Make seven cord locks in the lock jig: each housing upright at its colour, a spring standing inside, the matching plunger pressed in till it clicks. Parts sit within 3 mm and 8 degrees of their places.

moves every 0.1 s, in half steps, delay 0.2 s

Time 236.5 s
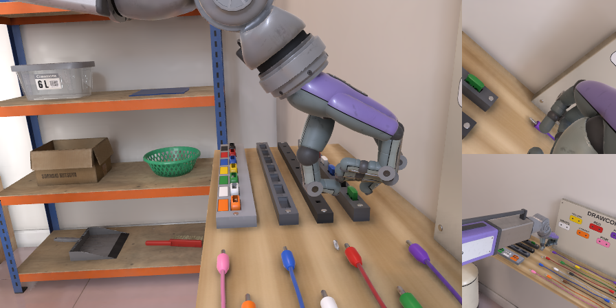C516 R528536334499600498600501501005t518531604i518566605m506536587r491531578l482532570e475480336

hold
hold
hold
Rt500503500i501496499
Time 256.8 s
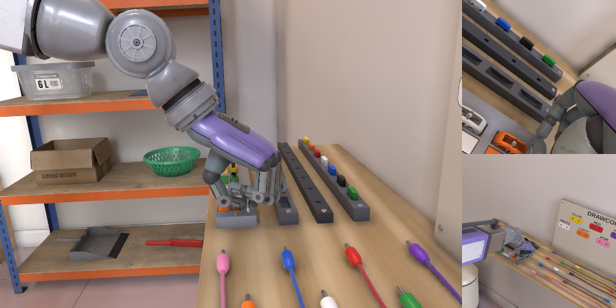C516 R501546353497600500600503493000t518540605i520556604m506536587r491532579l482533571e451487350

Ri500500499m500499497r500499496
Rt501502499m500499497l501499498
hold
hold
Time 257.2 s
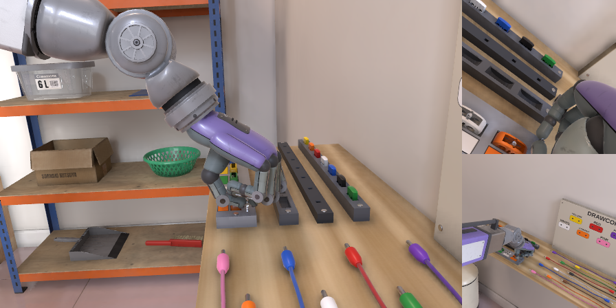C516 R501546353497600500600503493000t517538603i520556603m506536585r491531576l482532569e451487350

Rt500501500r500500498
hold
hold
R498492499
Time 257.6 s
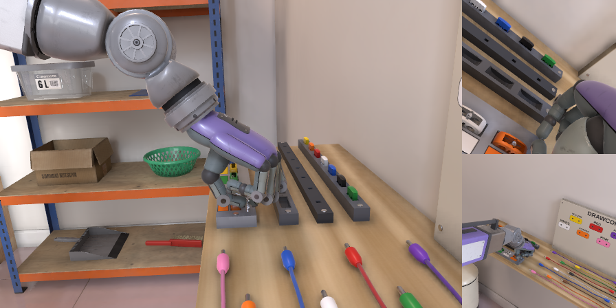C516 R501546353497600500600503493000t518539604i520556603m506535583r491531575l482531567e451487350

R500484500
R502474501
R510468507
R534474526
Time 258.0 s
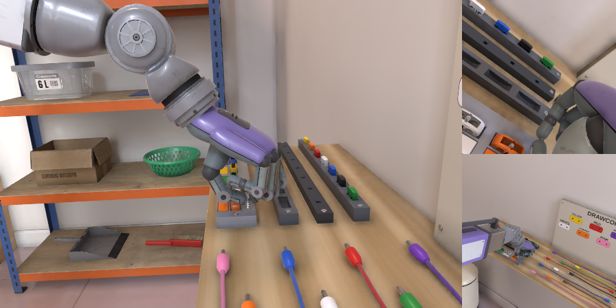C516 R501545353497600500600503493000t518539604i520556603m506535583r491531575l482531567e451486350

R562486546
R581496560
R587498566
R577512560
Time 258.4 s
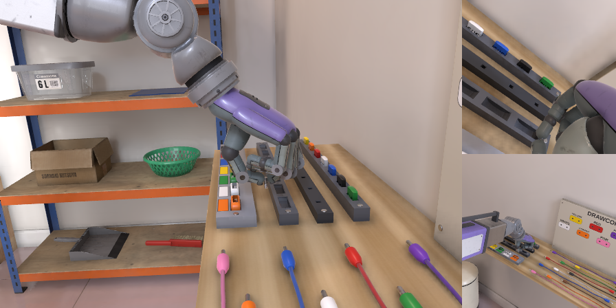C516 R510541360497600500600503493000t518539604i520556603m506535583r491531575l482531567e457483355

R561524548
R534522526
R511508508
hold
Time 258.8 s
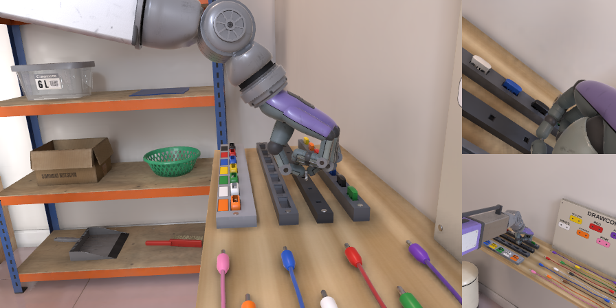C516 R524544371496600500600504493000t518539604i520556603m506535583r491531575l482531567e472486365

hold
Rt500501499
hold
R498504499
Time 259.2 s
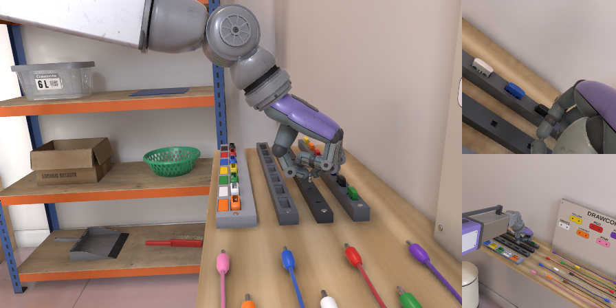C516 R525545372497600500600503493000t518539604i520556603m506535583r491531575l482531567e474487366

R499510497
R499510497
hold
hold
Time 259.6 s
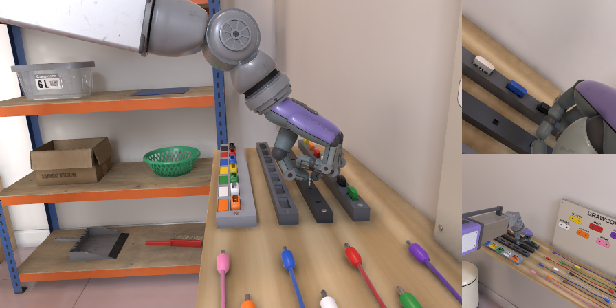C516 R525546371497600500600503493000t518539603i520556603m506535583r491531575l482531567e474488366

hold
R498500499
R498504499
R498506499
R498506499
hold
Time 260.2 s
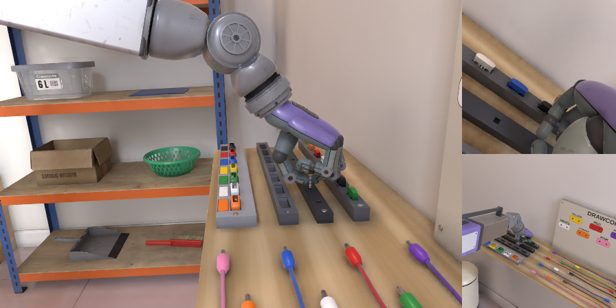C516 R525547371497600500600503493000t518539603i520556603m506535583r491531575l482531567e474489366

hold
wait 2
Rr500500499
Rt500499500i500501500r500500501
Rr499500500
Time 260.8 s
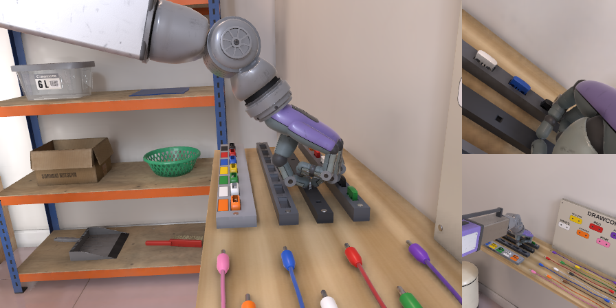C516 R525548371497600500600503493000t518539603i520556603m506535583r491531575l482531567e474490366

Rt500498500i500501500r500500499
Ri500501500r500500499
Rt500498500i500502501
Ri499503501m500500502r500500501l500501502
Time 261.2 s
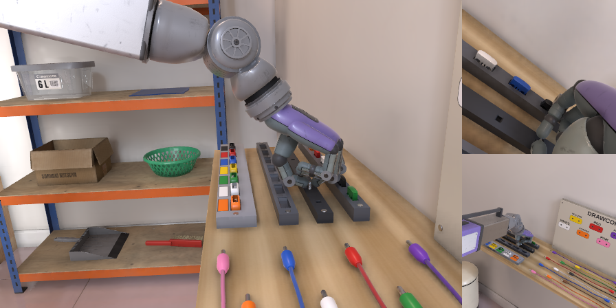C516 R525548371497600500600503493000t518538603i520557603m506535583r491531575l482531567e474490366

Rm500501502r500500502
Rt500500501m500501503l500501502
Rr500500501l501501502
R498490499r500500501
R498484499
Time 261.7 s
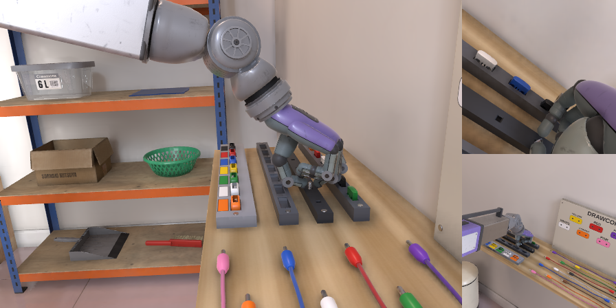C516 R525548371497600500600503493000t518536604i519560604m506536586r491531577l482532569e474490366

R498478495l500500501
R497478492
R497484492
hold
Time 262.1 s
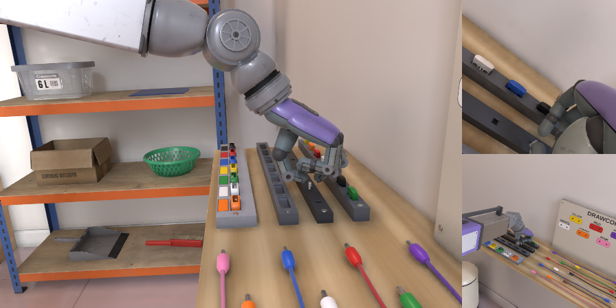C516 R525545371497600500600503493000t518536604i519560604m506536586r491531578l482532570e474488366

hold
hold
R498498499502512510500t500501499i500499499
R500498500505524521500m500499499r500500498l501500499
R502498501507530526500m500500501r500500499l501500500
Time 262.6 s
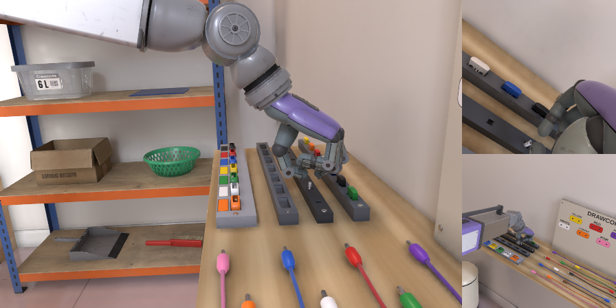C516 R525544370497600500600503493000t518536604i519560604m506536586r491531578l482532570e474487365

R500500500507530526500i500499500m500500499r500500498l501500499
R499498502504530527500m500500498r500500498
R499498502504528527500m500499497r500499497l501500499
R499498502506528528500l501500499
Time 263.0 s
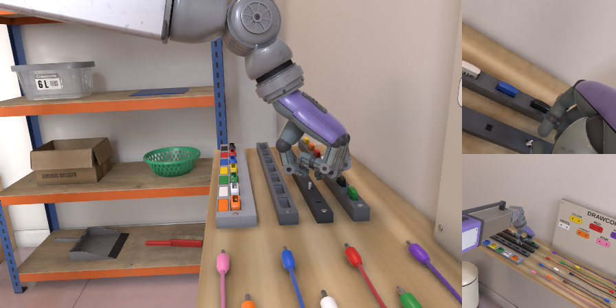C516 R524544371482598506595519476000t518537603i519559603m506536587r491531578l482532570e481484367

R498500499505528525500t500500501m500501502r500500501l500501502
R500500500503518515500
hold
R498498499502502501500
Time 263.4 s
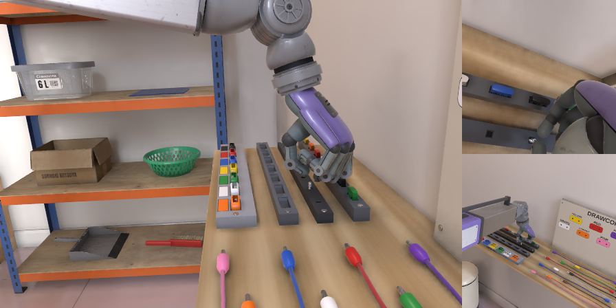C516 R524544372467593514584536459000t518537603i519559604m507535584r492531576l482532568e491482369

hold
R498498499500500500500
hold
hold
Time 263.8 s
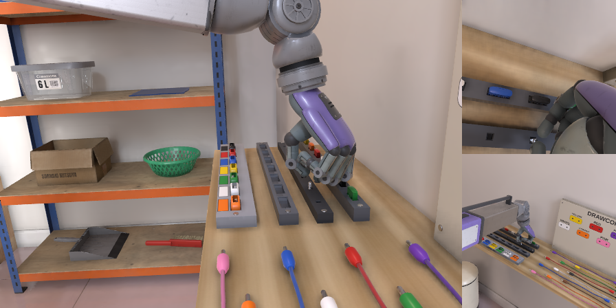C516 R524545372465592516581539456000t518537604i519559604m507536586r492531578l482533570e493482369

R498502499
R498506499
R498508499
R499506497
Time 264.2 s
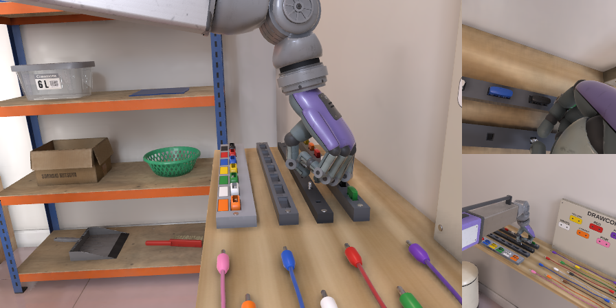C516 R524545372465592516581539456000t518537604i519559604m507536586r492531578l482533570e493483369

hold
hold
hold
Rt500503500i501497500
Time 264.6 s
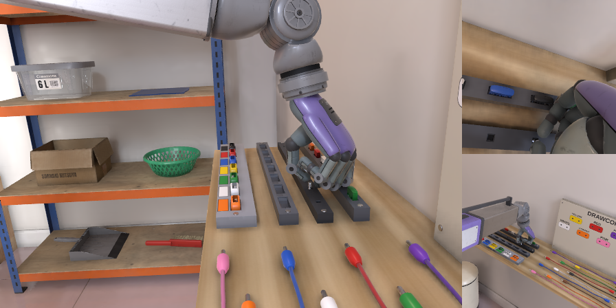C516 R524547372465592516581539456000t518537604i519559604m507536586r492531578l482533570e493484369

Rt500505500i501496499
Rt500504500i501496499
Ri500496499
Rt500498499i500499499
Rm500499498r500499497l501499499
Rt500500499i500499499m500498497l501499498
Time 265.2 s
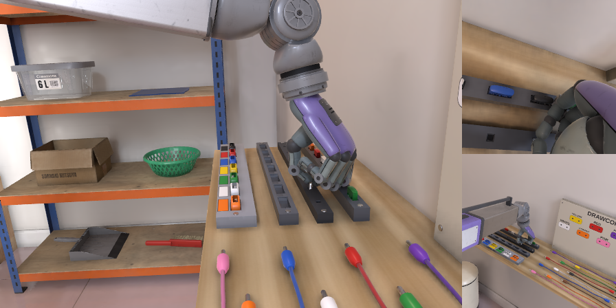C516 R524547372465592516581539456000t518541604i520555603m507536586r492531578l482533570e493484369

Rm500498496r500499496l501499497
Ri500499500m500499497
Rr500500497
Ri500499500m500500499l501500499
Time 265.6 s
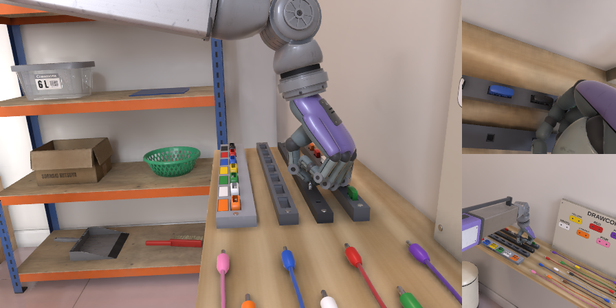C516 R524547372465592516581539456000t518540603i520554602m507535584r492530576l482531568e493484369

Rt500502499i500498499m500500499r500500498
Rm500499497r500499497l501500498
Rt500503499m500499496r500499496l501500498
Rm500499496l501500497
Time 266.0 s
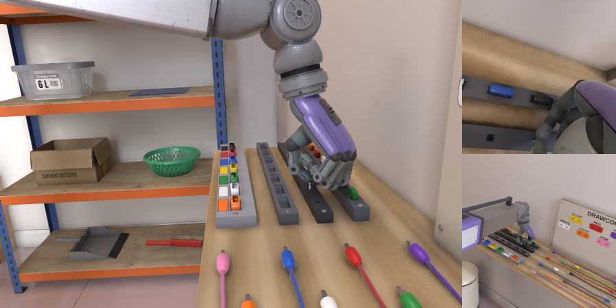C516 R524547372465592516581539456000t518540604i520553602m507535582r492530574l482531566e493484369

Ri500498499m500499497r500500497
Rt500502499r500500497
hold
R498494499m500500501r500500499l501500501
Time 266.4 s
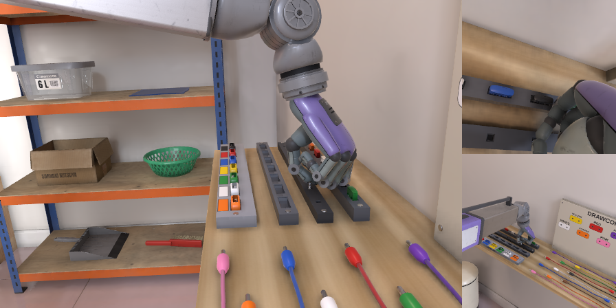C516 R524547372465592516581539456000t517540604i520553602m507534578r492529571l483531563e493484369

R498490499
hold
hold
hold
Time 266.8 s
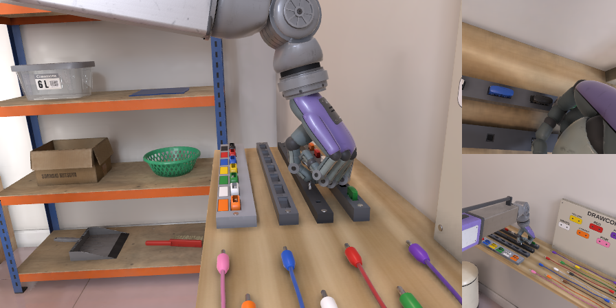C516 R524546372465592516581539456000t517540604i520553602m507533578r492529570l483531563e493483369

R498494499
R497488501
R495482502
R487480507500498500500
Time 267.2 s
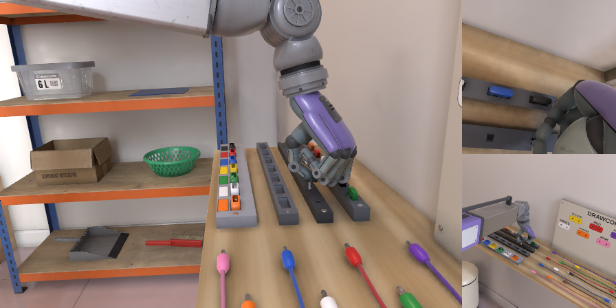C516 R524545372465592516581539456000t517540604i520553602m507533578r492529570l483531563e493483369

R467478524500484500500
R446480544500470500500
R430484556500460500500
R423492561502460501500
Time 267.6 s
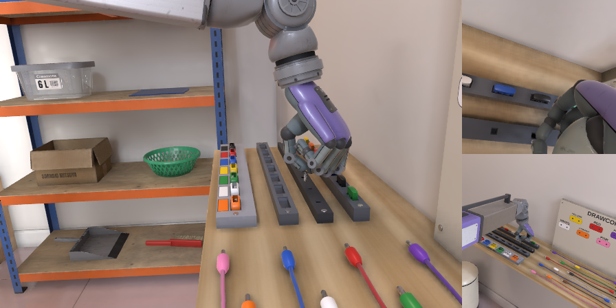C516 R523543373464592515582539457000t517540604i520553602m507533578r492529570l483531563e490480371

R422496563502460501500
R423498561502462501500
R435500552500474500500
R447502542
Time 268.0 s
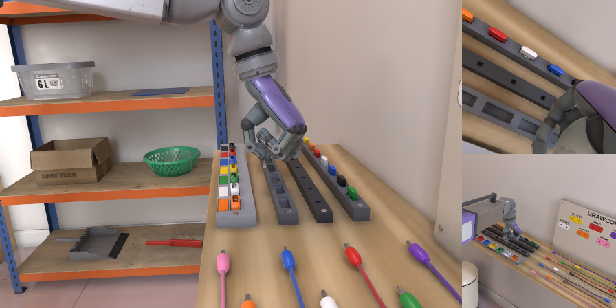C516 R507540385461592505591539483000t517540604i520553602m507533578r492529570l483531563e476478378

R470502523
R487500507
hold
hold
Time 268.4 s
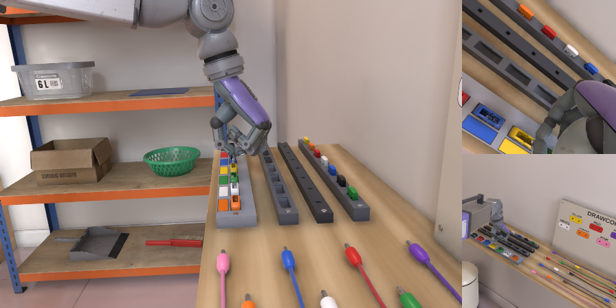C516 R497541394461592500592539493000t517540604i520553602m507533578r492529570l483531563e466479385

R500502509
R501506521
R500508518
R499506511
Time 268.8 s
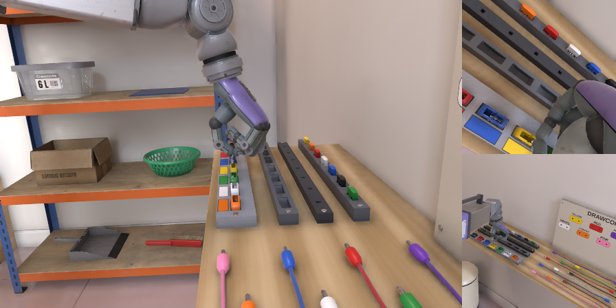C516 R497542395461592500592539493000t517540604i520553602m507533578r492529570l483531563e467479385

R498502504
R498500504
R499498502
hold
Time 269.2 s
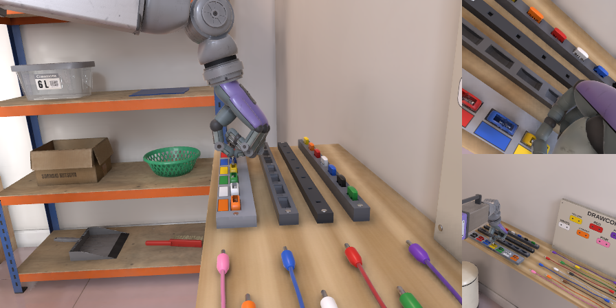C516 R497543397461592500592539493000t517540604i520553602m507533578r492529570l483531563e467480388

hold
R498498499
hold
hold
R498498490
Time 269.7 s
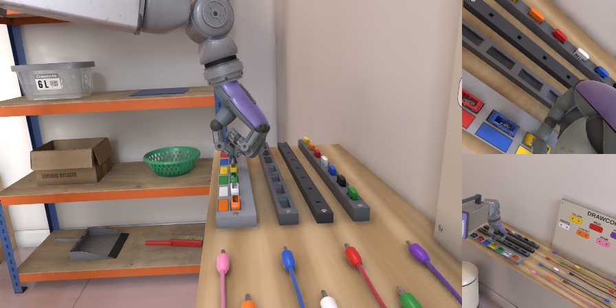C516 R497543398461592500592539493000t517540604i520553602m507533578r492529570l483531563e467480388

R499498481t501503498i500499500
R498498483
hold
Ri500498498
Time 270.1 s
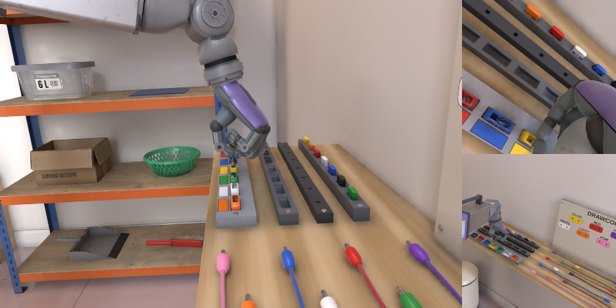C516 R497543396461592500592539493000t517540604i520553603m507533578r492529570l483531563e467480387

hold
hold
Rr499500500
hold
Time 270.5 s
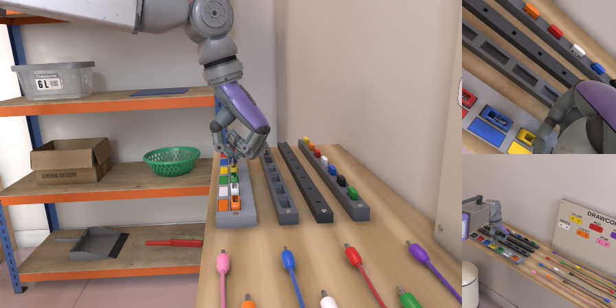C516 R497543395461592500592539493000t518540604i520553602m507533578r492529570l483531563e467480386

R501500498i500498499
R501502498
R500504500
R498504499
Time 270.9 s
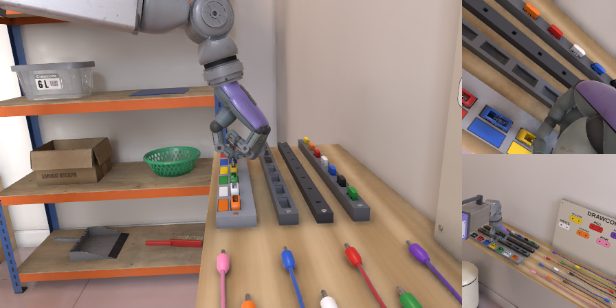C516 R497543395461592500592539493000t518540604i520553602m507533578r492529571l483531563e467480386

R498504499
R497504496
R498504499
hold
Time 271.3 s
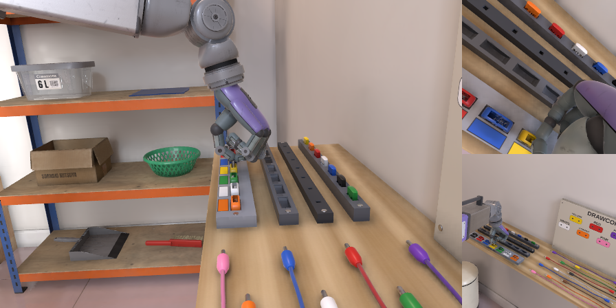C516 R497544395461592500592539493000t518541604i520553602m507533578r492529571l483531563e467481386

hold
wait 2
R497496496
R498494495
R499494497
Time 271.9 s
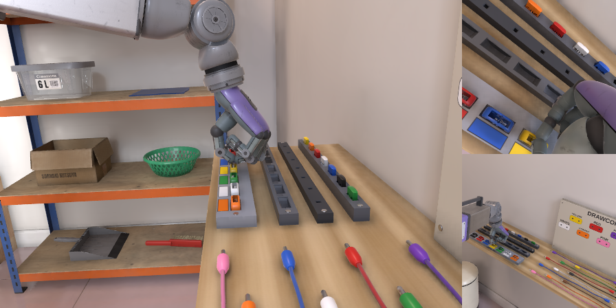C516 R497545395461592500592539493000t518541604i520553602m507533578r492529571l483531563e467482386

R498498499
R497500501
R498502499
hold
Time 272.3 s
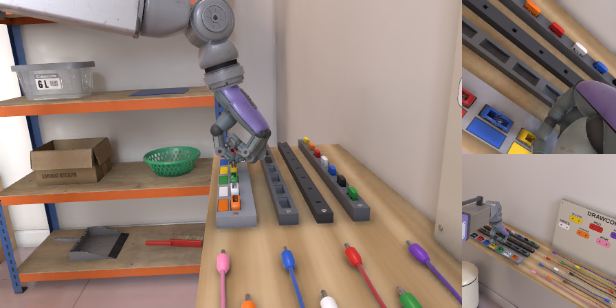C516 R497545395461592500592539493000t518541604i520553602m507533578r492529571l483531563e467482386

hold
hold
R498496499
R499494497
R498494499
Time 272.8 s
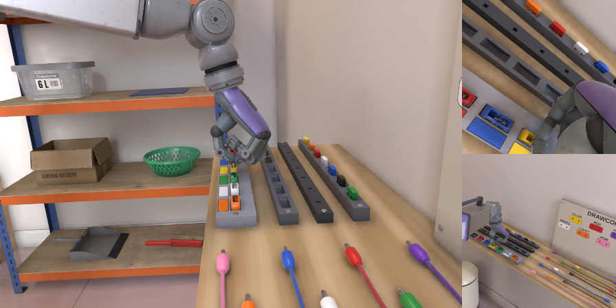C516 R497545395461592500592539493000t518541604i520553602m507533578r492529571l483531563e467482386

hold
R497500501
hold
R498500499
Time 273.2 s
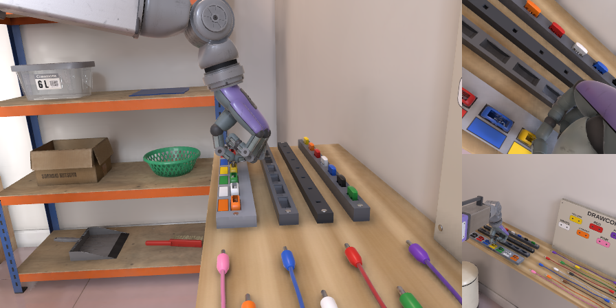C516 R497544395461592500592539493000t518541604i520553602m507533578r492529571l483531563e467481386

hold
hold
R499496497
hold
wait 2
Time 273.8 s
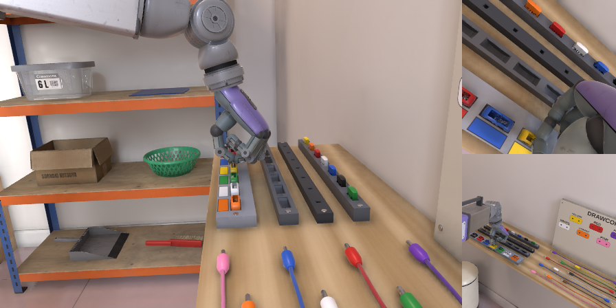C516 R497545395461592500592539493000t518541604i520553602m507533578r492529571l483531563e467482386

R498500499
hold
R498500499
hold
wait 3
